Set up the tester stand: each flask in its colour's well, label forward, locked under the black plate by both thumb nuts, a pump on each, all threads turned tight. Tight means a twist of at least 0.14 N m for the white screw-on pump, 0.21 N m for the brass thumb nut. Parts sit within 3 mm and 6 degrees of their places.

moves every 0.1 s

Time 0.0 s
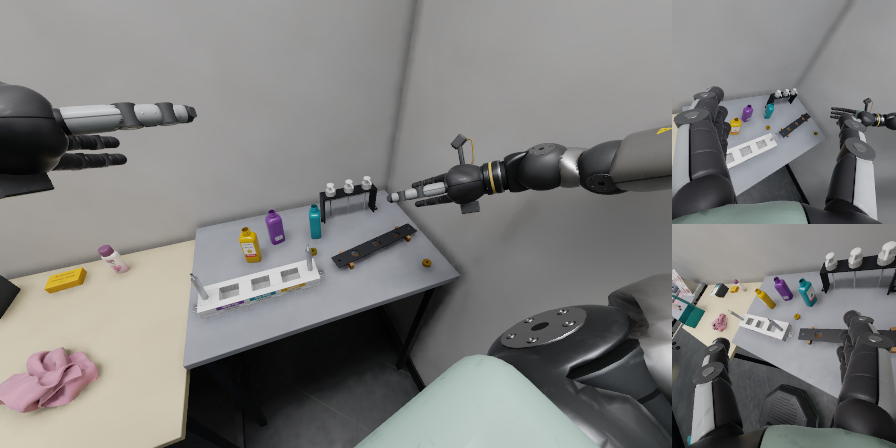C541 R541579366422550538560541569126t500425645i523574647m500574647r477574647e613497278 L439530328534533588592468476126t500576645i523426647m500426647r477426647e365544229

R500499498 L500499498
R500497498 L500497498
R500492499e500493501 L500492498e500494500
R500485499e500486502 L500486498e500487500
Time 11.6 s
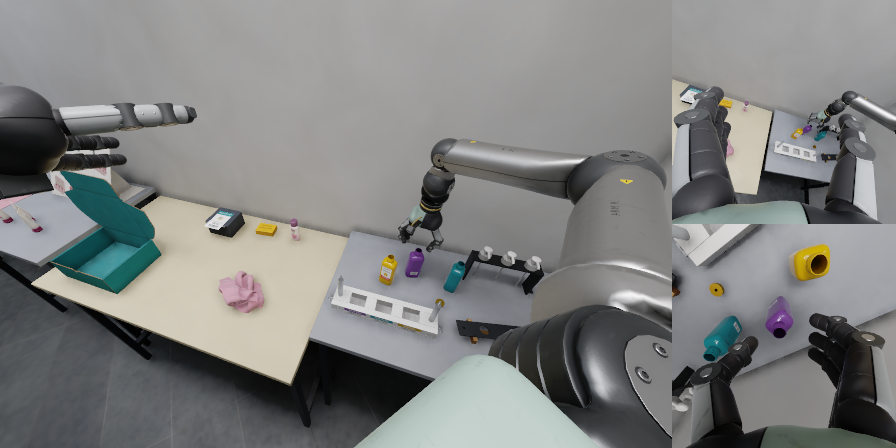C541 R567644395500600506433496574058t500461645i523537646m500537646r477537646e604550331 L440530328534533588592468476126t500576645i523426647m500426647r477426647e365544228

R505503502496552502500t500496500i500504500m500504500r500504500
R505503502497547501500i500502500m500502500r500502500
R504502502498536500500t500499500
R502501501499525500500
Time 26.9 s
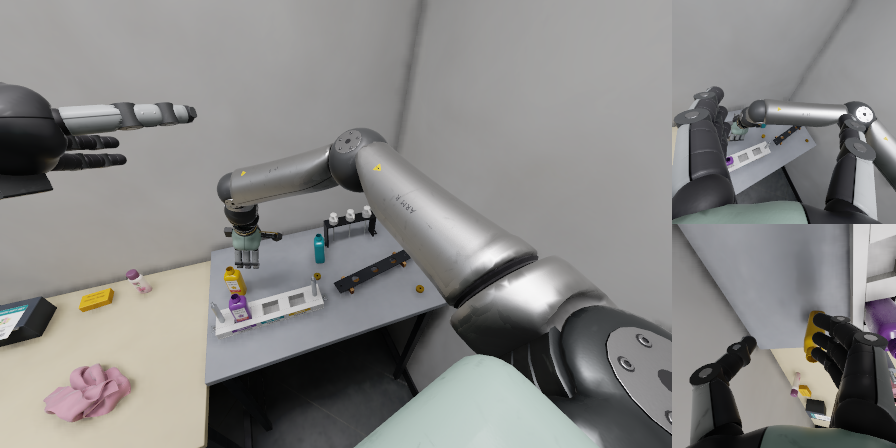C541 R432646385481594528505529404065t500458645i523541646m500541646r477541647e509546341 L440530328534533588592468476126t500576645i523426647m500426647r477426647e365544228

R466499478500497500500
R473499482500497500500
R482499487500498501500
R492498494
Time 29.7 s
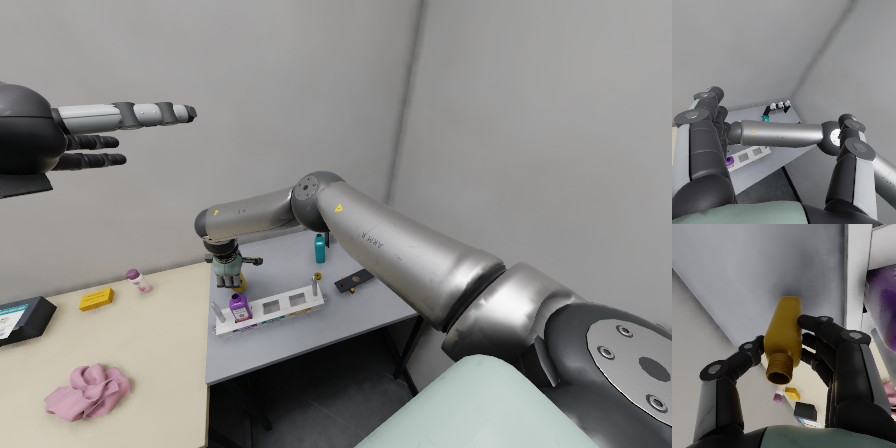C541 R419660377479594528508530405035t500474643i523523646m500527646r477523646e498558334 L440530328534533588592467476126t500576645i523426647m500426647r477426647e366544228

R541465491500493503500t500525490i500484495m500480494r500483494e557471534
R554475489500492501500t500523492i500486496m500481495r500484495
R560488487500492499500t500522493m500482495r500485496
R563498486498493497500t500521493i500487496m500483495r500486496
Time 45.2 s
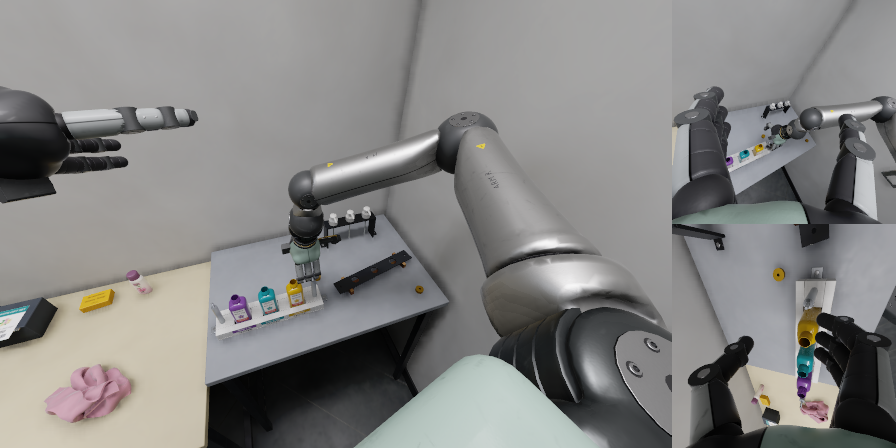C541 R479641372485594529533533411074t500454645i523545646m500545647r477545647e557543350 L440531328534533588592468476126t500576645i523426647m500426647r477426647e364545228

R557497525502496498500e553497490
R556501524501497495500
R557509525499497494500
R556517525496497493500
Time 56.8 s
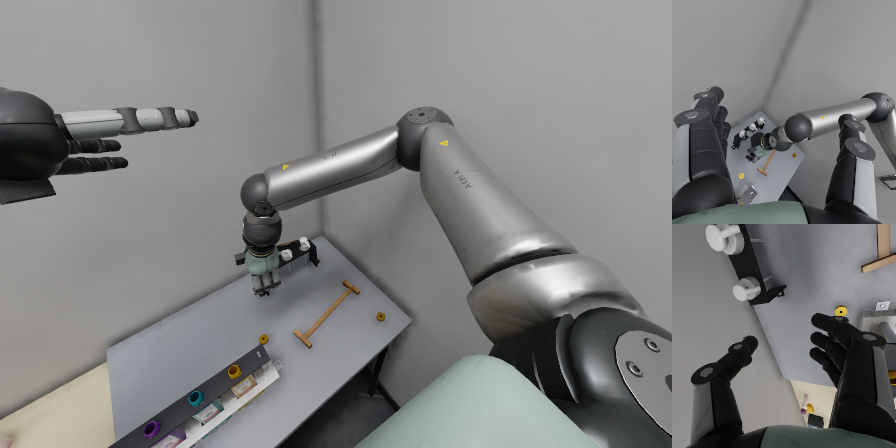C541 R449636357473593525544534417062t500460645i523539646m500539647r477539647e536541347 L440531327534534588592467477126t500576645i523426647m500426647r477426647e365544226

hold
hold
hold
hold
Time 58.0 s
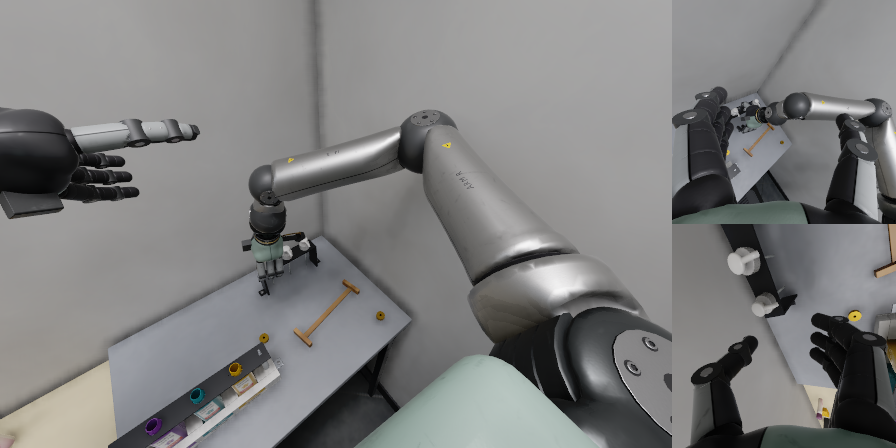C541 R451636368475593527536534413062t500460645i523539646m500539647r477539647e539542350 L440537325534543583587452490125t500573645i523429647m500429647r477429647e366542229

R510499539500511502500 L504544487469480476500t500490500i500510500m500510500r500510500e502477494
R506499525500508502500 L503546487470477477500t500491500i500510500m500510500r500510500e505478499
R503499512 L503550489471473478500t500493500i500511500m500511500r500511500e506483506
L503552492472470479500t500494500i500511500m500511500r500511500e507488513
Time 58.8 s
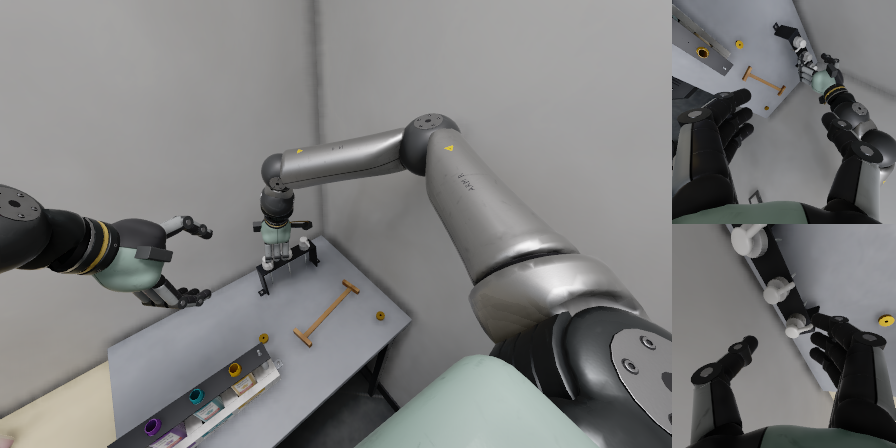C541 R454636384476593529522534409062t500460645i523539646m500539647r477539647e540544350 L442586318521584549499450587079t500554646i523457647m500457647r477457647e371531236

L504559504479459486500t500490500i500512500m500512500r500512500e513513535
L504559506481458487500t500490500i500506500m500506500r500506500e515521537
L504558507483457488500t500490500i500505500m500505500r500505500e518514534
L504558509484455489500t500490500i500504500m500504500r500504500e520516534
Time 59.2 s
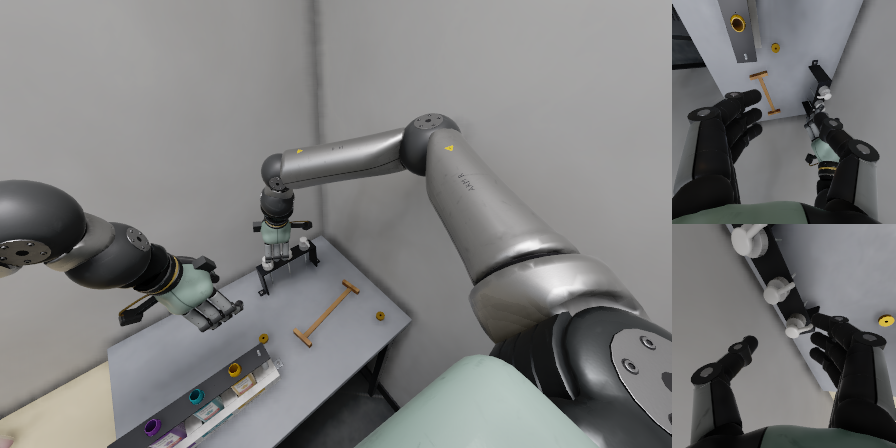C541 R454636383476593529522535409062t500460645i523539646m500539647r477539647e540543350 L443612320513593533438482576059t500543645i523466647m500466647r477466647e378536251

L504557511486454491500t500490500
L505557512487454492500t500497499
L505556513488454493500t500487497i500508498m500508498r500508498
L505557513488453494500t500498500i500501500m500501500r500501500
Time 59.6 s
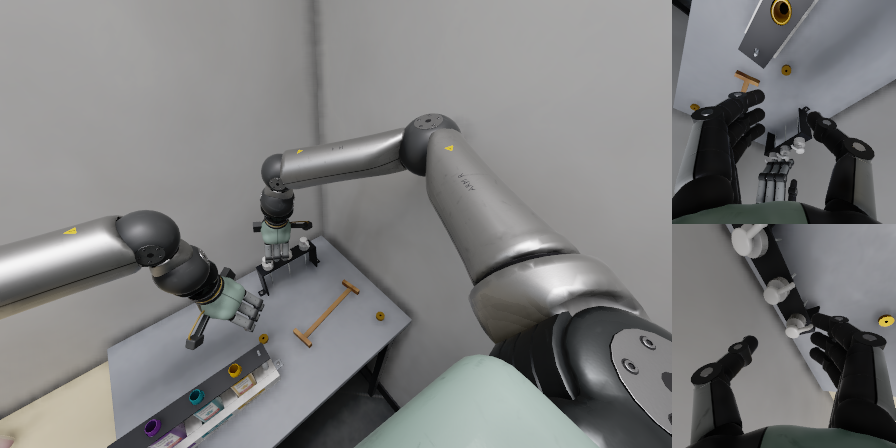C541 R454636383476593529522535409062t500460645i523539646m500539647r477539647e540544350 L445635325507597521404501528049t500536645i523470647m500470647r477470647e387550265

L505557515489452496500t500498500
L504556516490453497500t500500501
L505550515491456498500i500498500m500498500r500498500e535533520
L504545514493459499500
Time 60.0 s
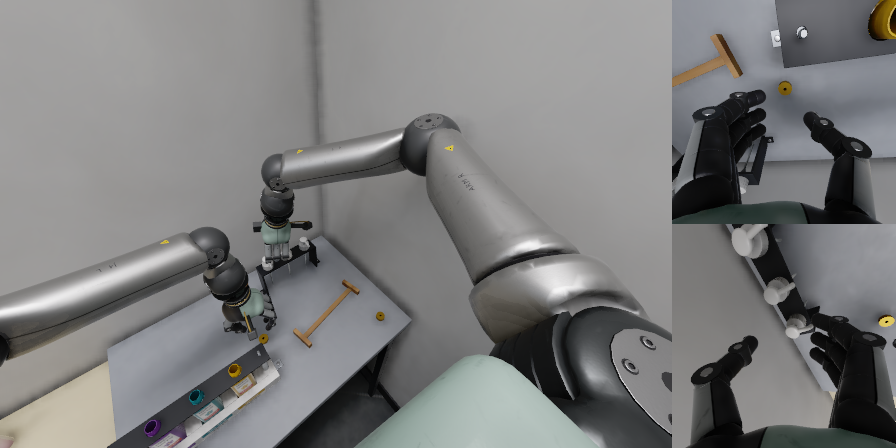C541 R454636383476593529522535409062t500460645i523539646m500539647r477539647e540543350 L447663332502600505413504450043t500532645i523471647m500471647r477471647e402567275

L503533511495469500500
L502524507497478500500
L501510503499489501500
hold
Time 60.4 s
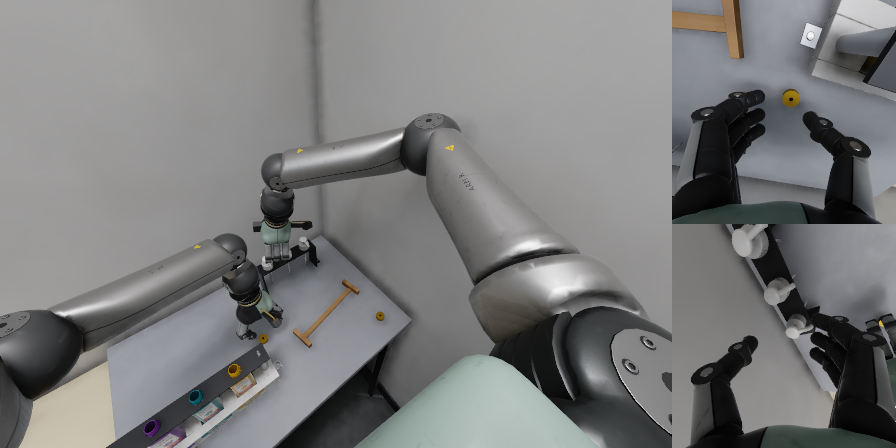C541 R454636383476593529522535409062t500460645i523539646m500539647r477539647e540543349 L448674336500600499436500423044t500532645i523470647m500470647r477470647e411575279

hold
L499499498
hold
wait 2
R500499498
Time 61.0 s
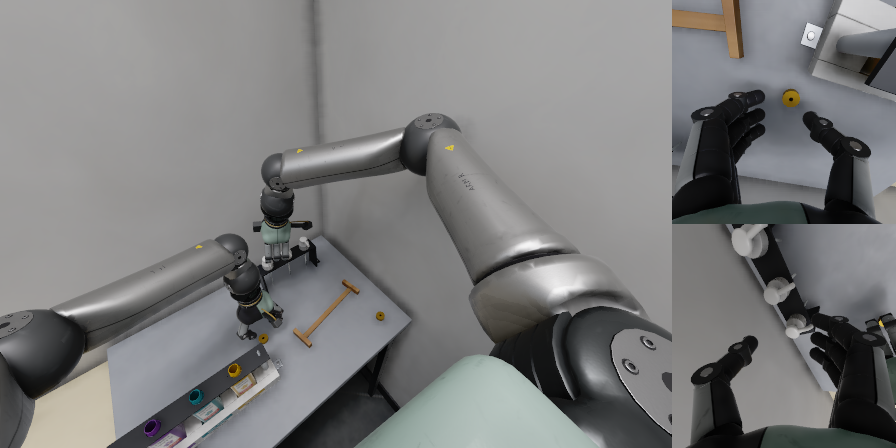C541 R454636383476593529522535409062t500460645i523539646m500539647r477539647e540543350 L448674336500600500436500424044t500532645i523470647m500470647r477470647e411575279

R499499497 L500498498
R498499497
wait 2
L500499498
hold
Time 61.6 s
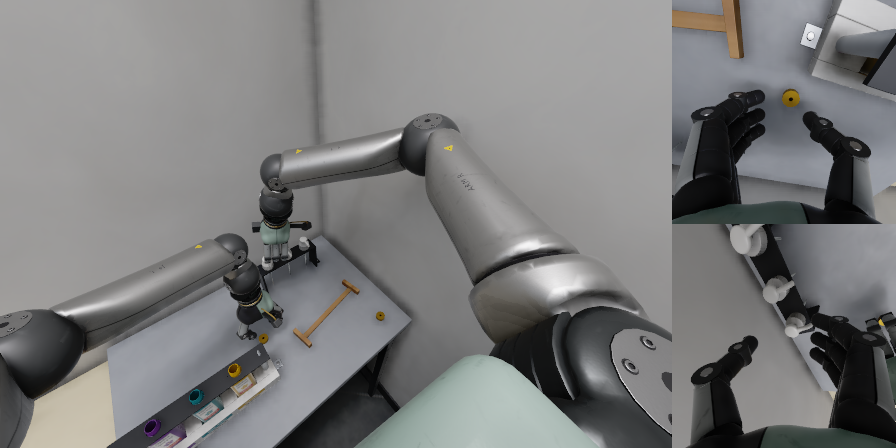C541 R454636383476593529522535409062t500460645i523539646m500539647r477539647e539543350 L448673336500600500436500424044t500532645i523470647m500470647r477470647e411574279

L499504497t500497500i500503500m500503500r500503500
L498513495t500495499
L497520493500500499500t500499500i500501500m500501500r500501500
L497524493t500497500i500502500m500502500r500502500
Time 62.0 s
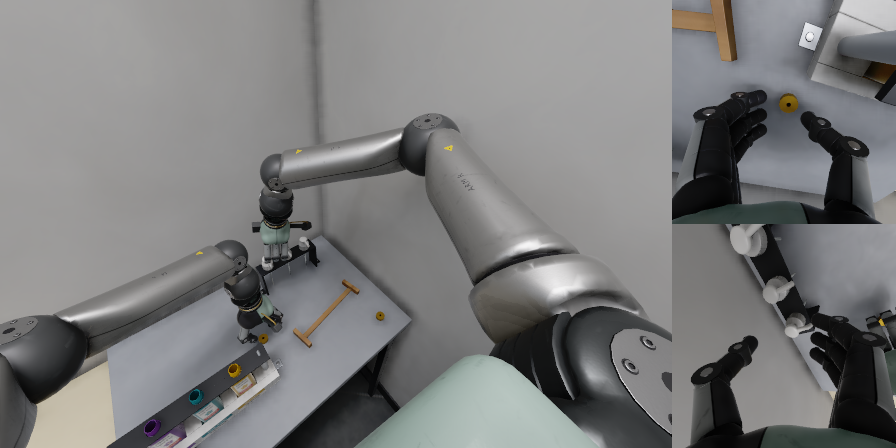C541 R454636383476593529522535409062t500460645i523539646m500539647r477539647e539543350 L447679335500600500436500423039t500529644i523472647m500472647r477472647e411578278

L497522494t500489498i500506499m500506499r500506499
L499518497t500498500i500503500m500503500r500503500
L500511499t500496500i500505500m500505500r500505500
Lt500497501i500504500m500504500r500504500
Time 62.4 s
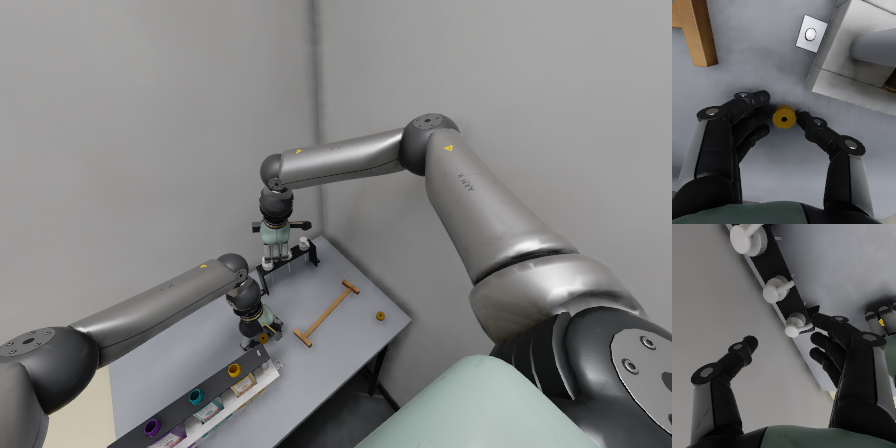C541 R454636383476593529522535409062t500460645i523539646m500539647r477539647e539543350 L447686334501600500436500424030t500524644i523476646m500476646r477476646e413582277

L500500498t500497501i500505500m500505500r500504500
Lt500496500i500505500m500505500r500504500
Lt500498500i500501500m500501500r500501500
Lt500486495i500506498m500507498r500506498
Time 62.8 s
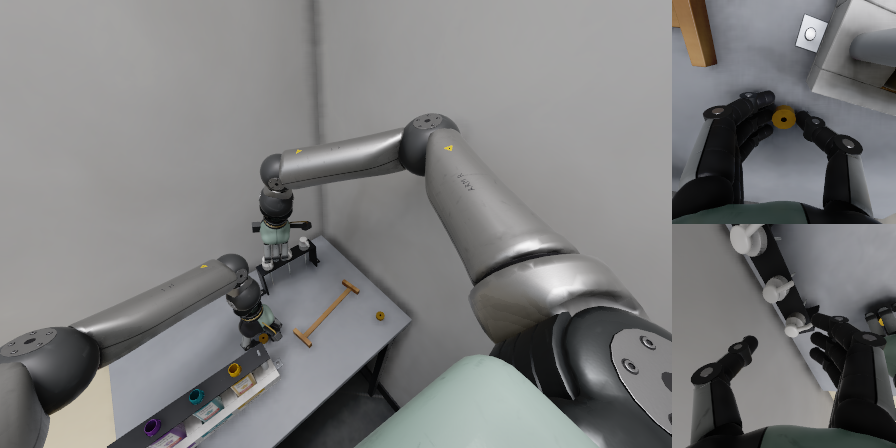C541 R454636383476593529522535409062t500460645i523539646m500539647r477539647e539543350 L447687334500600500436500424025t500522645i523481646m500480647r477480646e413582277

Lt500475489i500511496m500513496r500512496
R492498501 L500492498501501500500t500474487i500512495m500514494r500512495
R478495505500498500500 L500478497502502500500t500478490i500509497m500517494r500509497
R461493508500497501500 L497463494504505500500t500487494i500504499r500504499
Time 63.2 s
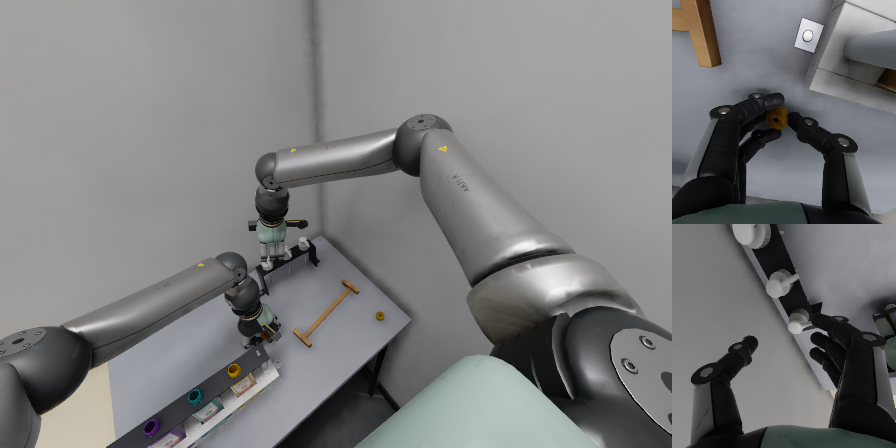C541 R449635384476593529523534409062t500460645i523539646m500539647r477539647e535544349 L447683333500600501434501425020t500511641i523492642m500473648r477492642e410580276

R448491509500496501500 L494452490507510501500t500493498i500500501m500520494r500500501e469471491
R442489501499495501500 L491447483509514502500t500496499i500497502m500519495r500498502
R444487487499495501500 L487448477510515503500t500497500i500496502m500518495r500496502e462463481
R451486472500495502500 L485451472510515504500t500497500m500517496e462458477
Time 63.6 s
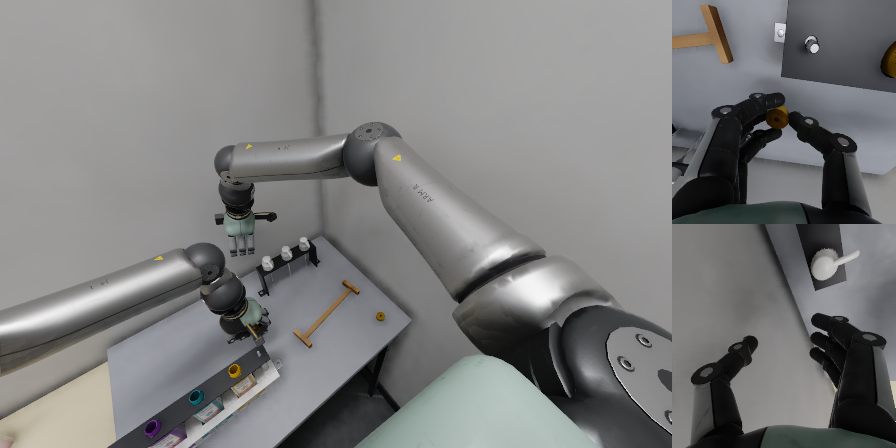C541 R426631385473593525529533410062t500460645i523539646m500539647r477539647e514545342 L443662327499599514421508439022t500514643i523491643m500474648r477491643e394566269

R462486459500495502500 L484454469509515504500t500497500i500497501m500515496r500497501e466465473
R474487452500495502500e486499492 L485457469508514505500t500498499i500497501r500497501e468471470
R484489449500495502500e491491494 L486460472508512505500t500499499i500497501m500511497r500497501e472475471
R493493457500496501500e495491496 L488468478506510504500t500499500i500496502r500496502e480477475
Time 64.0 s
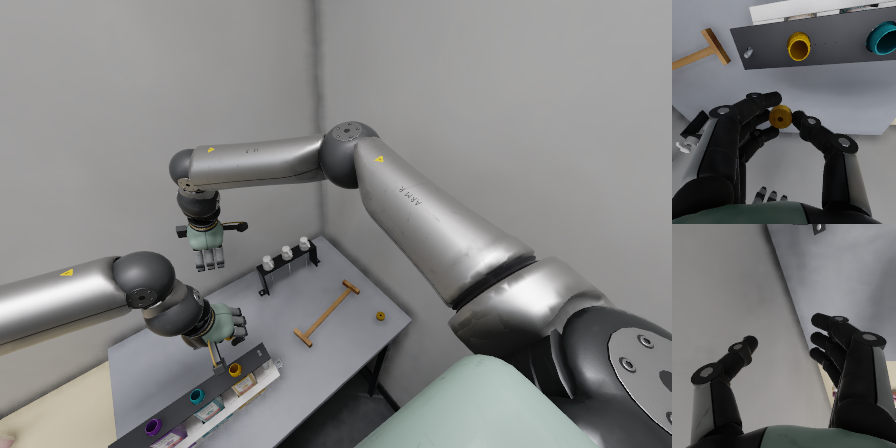C541 R413626366469592523534534412062t500460645i523539646m500539647r477539647e507542339 L436643316497596528410510457023t500518645i523488645m500477647r477488645e380552257

R496495468 L492477485504508503500t500499500m500508498e489476483
R499497482499499500500 L496486492502505502500t500497499m500510497e496482492
R500499493 L500494498m500508498e499491497
Lm500507498
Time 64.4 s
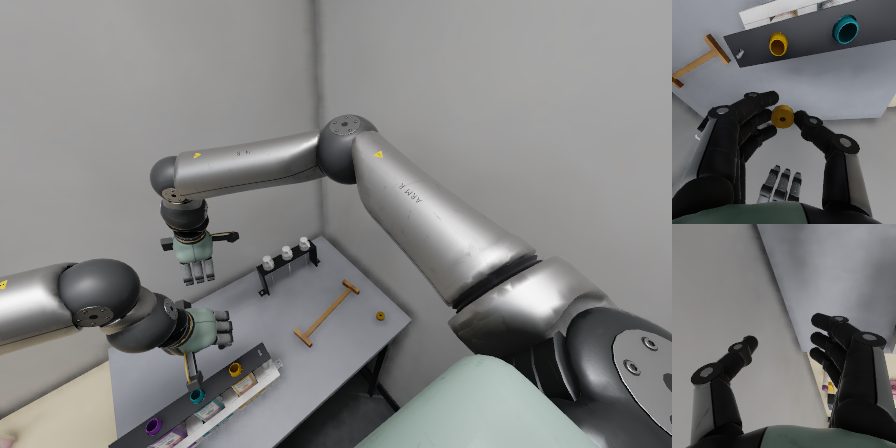C541 R411625357468592522536534413062t500460645i523539646m500539647r477539647e506540339 L433636312496594533407509465023t500520645i523485646m500479647r477485646e377544253

R502499500 Lt500497499
Lr500499500
hold
Lt500496499m500507498
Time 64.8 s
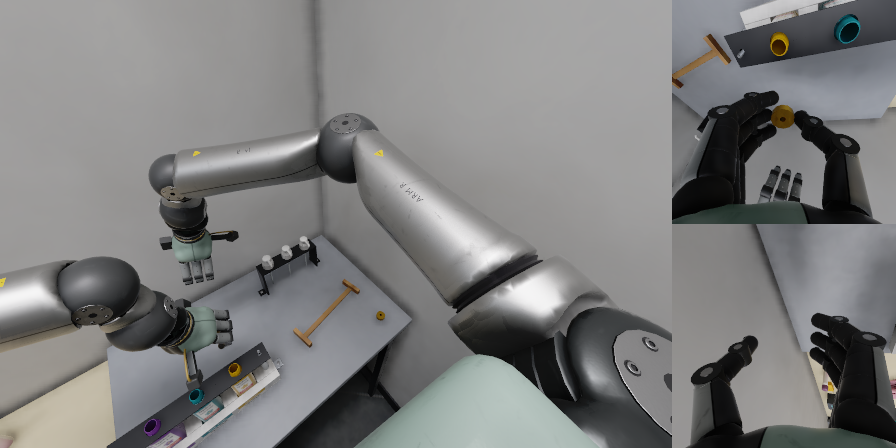C541 R412624357468592522536533413062t500460645i523539646m500539647r477539647e506540338 L433635312496595532407508465023t500520645i523485646m500479647r477485646e377544252

R503500499 L502499499m500508498
R503500500 Lt500495499r500501500
hold
Lm500507498
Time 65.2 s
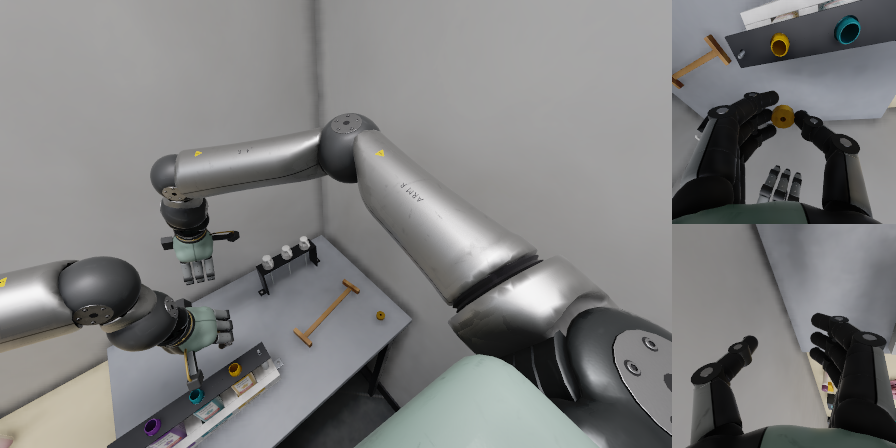C541 R412624357468592522536533413062t500460645i523539646m500539647r477539647e507540339 L434635312496595532407508465023t500520645i523485646m500479647r477485646e377544253

Lt500496499
Lt500497499i500499500m500506499r500499500 B500500499
Lm500505499 B496499492
B489498479
Lt500498499i500499500r500499500 B482497464
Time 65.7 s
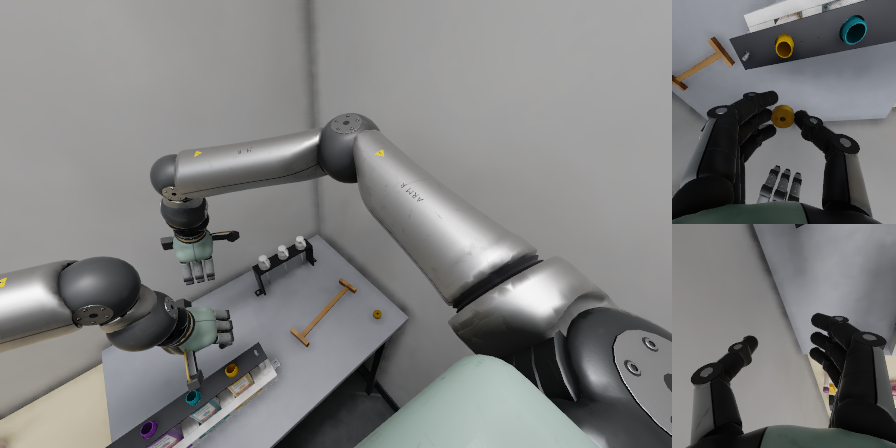C541 R413625357469592522536533413062t500460645i523539646m500539647r477539647e508540338 L434636312497595532407509465023t500520645i523484646m500479647r477484646e379544252

B475496450
Lt500497499 B469495440
Lt500495499i500501500m500507498 B466495434
Lt500494498r500501500 B464495429
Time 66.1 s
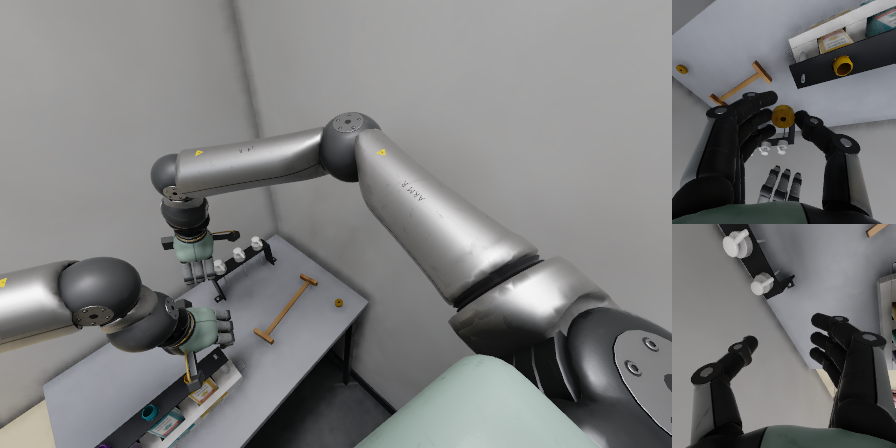C541 R412624357468592522536533413062t500460645i523539646m500539647r477539647e507540338 L434635311496595532407508465023t500521645i523484646m500479647r477484646e377543252

B464495429
B466496432
B469496438
Lt500496499 B475496448
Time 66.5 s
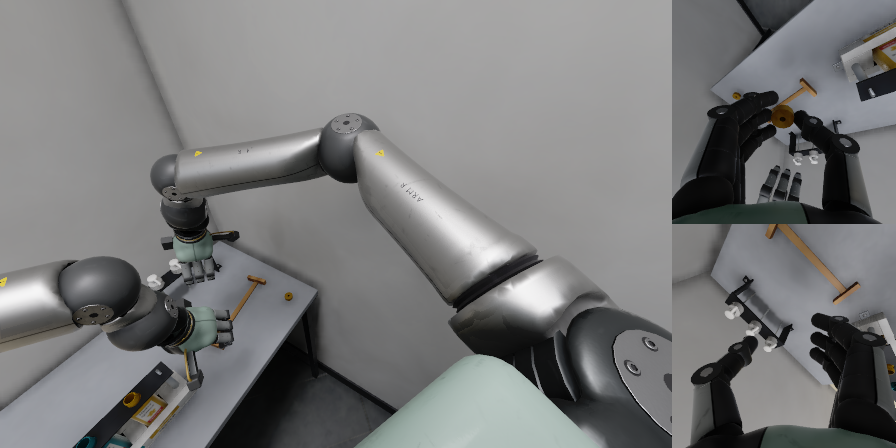C541 R412624357468592522536533413062t500460645i523539646m500539647r477539647e506540339 L433635312496595532407508465023t500520645i523485646m500479647r477485646e377544253

Lm500506498 B481497461
B487498474
B495499489
Lt500497499
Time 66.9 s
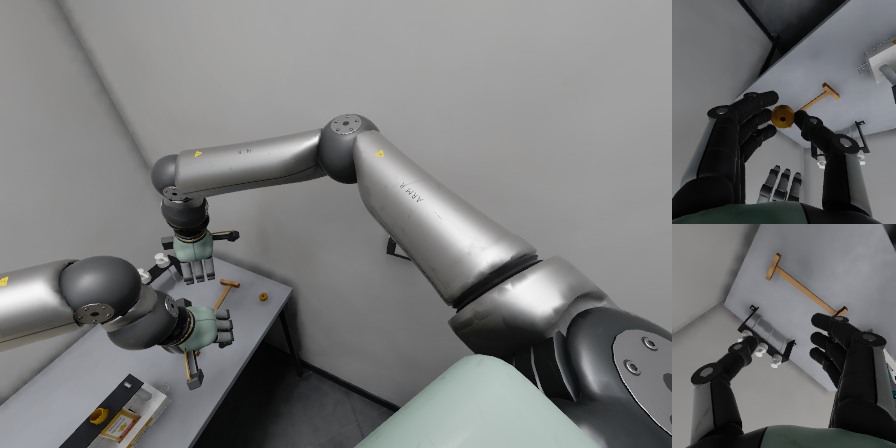C541 R411624358468592522536533413062t500460645i523539646m500539647r477539647e505540339 L433635312496595532407508465023t500520645i523485646m500479647r477485646e376544253

hold
hold
hold
hold
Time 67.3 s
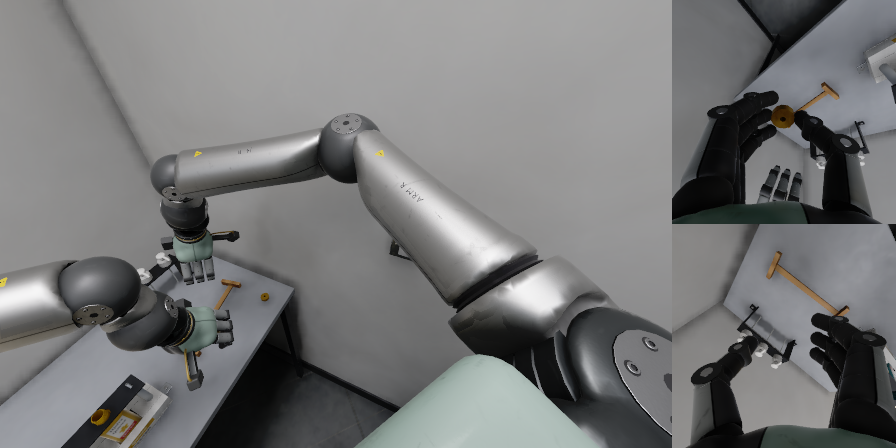C541 R412625357468592522536533413062t500460645i523539646m500539647r477539647e507540338 L434636312497595532407509465023t500520645i523485646m500479647r477485646e378544252

Lt500496499m500507498
hold
hold
hold
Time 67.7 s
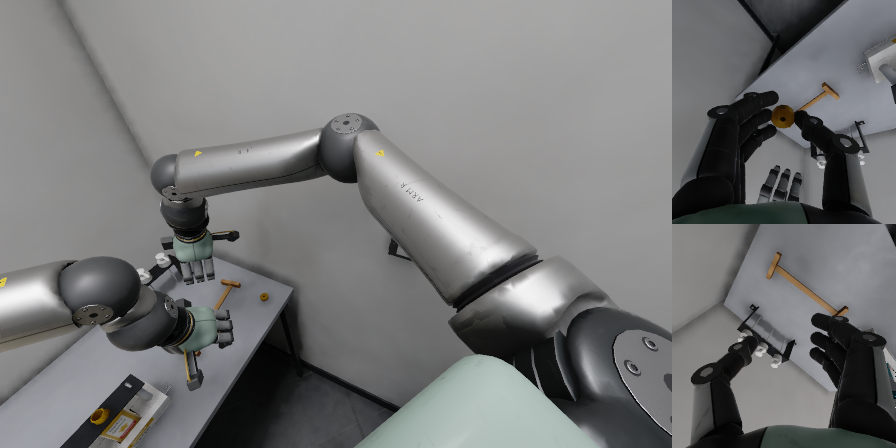C541 R412624357468592522536533413062t500460645i523539646m500539647r477539647e506540339 L434635312496595532407508465023t500520645i523485646m500479647r477485646e377544253

hold
R502502499e498505499 L502502499e500504500
R502508499e498511499 L502508499e500511500
R502515499e498518499 L501515499e500518500
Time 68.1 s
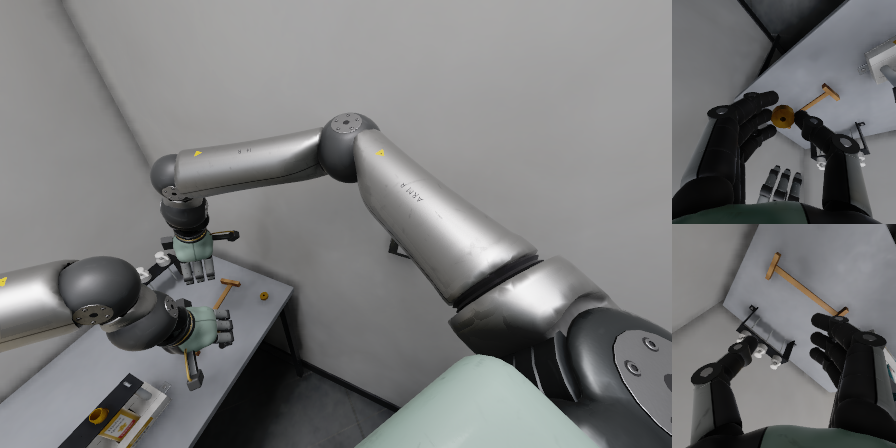C541 R412624357468592522536533413062t500460645i523539646m500539647r477539647e507540339 L434635312496595532407508465023t500520645i523485646m500479647r477485646e377543253

R501521499e498524499 L500521500e500523500
R501527500e498527500 L500526500e500527500
R501527500e498527500 L501527499e500527501
R501522499e498524499 L501523499e500523500
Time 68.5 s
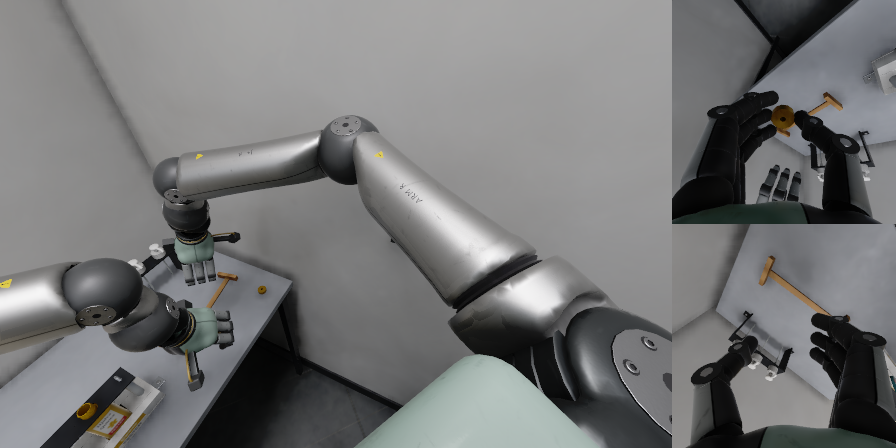C541 R412626357468592522536533413062t500460645i523539646m500539647r477539647e507541339 L434637312496595532407508465023t500520645i523485646m500479647r477485646e378545253

R501519498e498522499 L502520499e500522500
R501519498e498522499 L502519498e500522500
R501519499e498522499 L501519499e500521500
R501519500e498522499 L501519500e500521500
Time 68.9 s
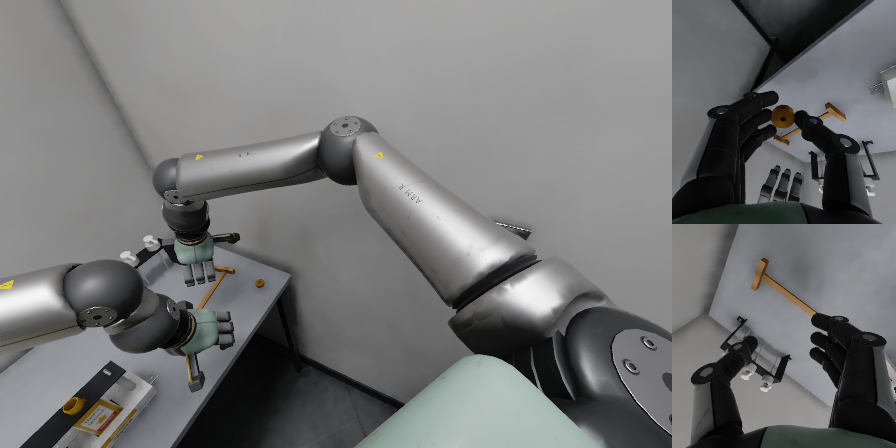C541 R412626357468592522536533413062t500460645i523539646m500539647r477539647e506541339 L434637312496595532407508465023t500520645i523485646m500479647r477485646e377545253

R501521500e498523499 L501521499e500523500
R501521499e499523499 L501521499e500523500
R501518499e499522500 L501519499e500522499
R502514499e499520499 L501515499e500518499
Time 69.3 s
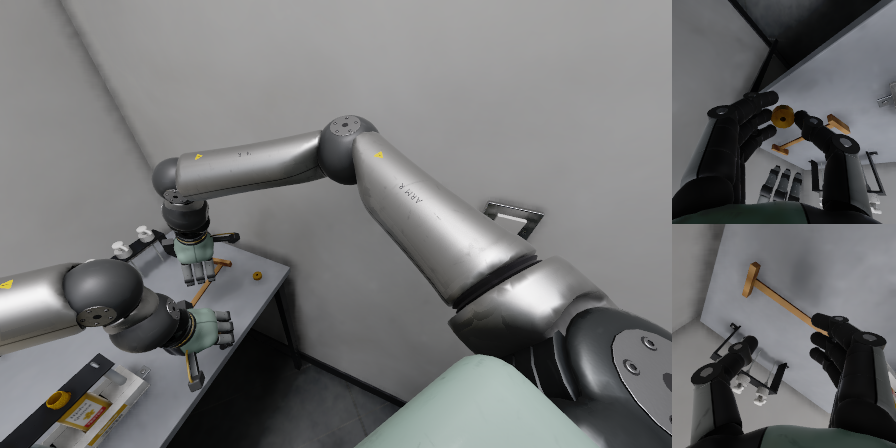C541 R412626357468592522536533413062t500460645i523539646m500539647r477539647e506541339 L434637312496595532407508465023t500520645i523485646m500479647r477485646e377545253

R502508499e499513499 L501508499e499513499
Le500506500
hold
hold
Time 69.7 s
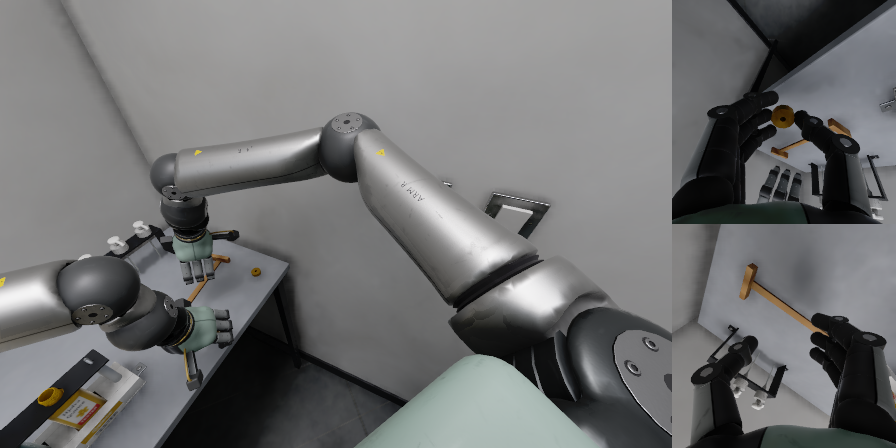C541 R412624357468592522536533413062t500460645i523539646m500539647r477539647e507540339 L434635312496595532407508465023t500520645i523485646m500479647r477485646e377544253

R501501500
hold
R504501501501495498500t500503500i500497500m500497500r500497500
R511504504504484494500t500505500i500495500m500495500r500495500
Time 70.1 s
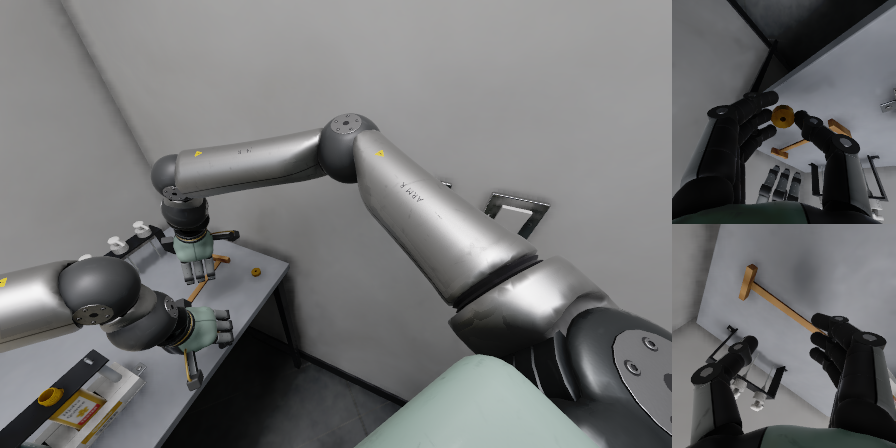C541 R412625358469593522539533414061t500460645i523539646m500539647r477539647e507540339 L434636312496595532407508465023t500520645i523485646m500479647r477485646e377544253

R519507508507471490500
R525511512508460487500t500505500i500495500m500495500r500495500
R529512514508455485500t500505500i500495500m500495500r500495500
R531513516508451485500t500506499i500497500m500497500r500497500
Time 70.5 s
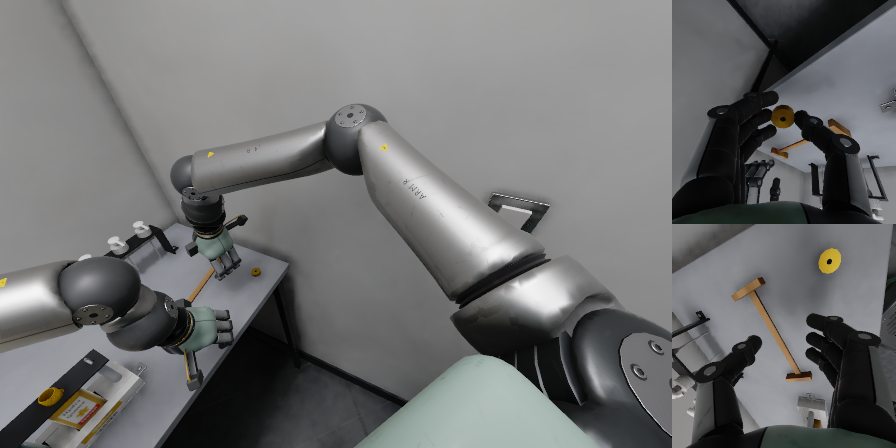C541 R422630362476596517583529453050t500465645i523533647m500533647r477533647e509536340 L434636312496595532407508465023t500520645i523485646m500479647r477485646e377544253

R530513515506450485500t500501500i500499500m500499500r500499500
R529514514503452485500t500502500i500499500m500499500r500499500
R527513514500453486500t500510498i500494499m500494499r500494499
R524511513497458487500t500501500i500499500m500499500r500499500e488513496
